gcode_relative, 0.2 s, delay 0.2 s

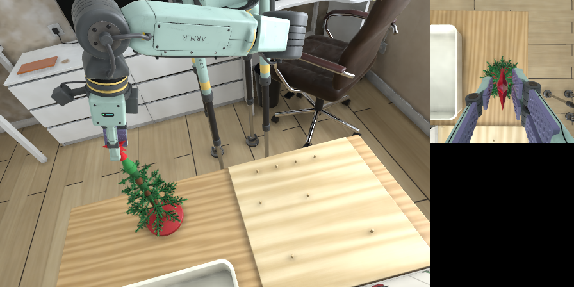R 651 -401 351, -2 -34 -94, -100 5 0, 28. Camera 1044 -230 718, -66 5 -75, 25 96 -15

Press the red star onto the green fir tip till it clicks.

G91 G1 X0.0 Y4.2 Z0.5 A0.0 B0.0 C0.0 S34.2
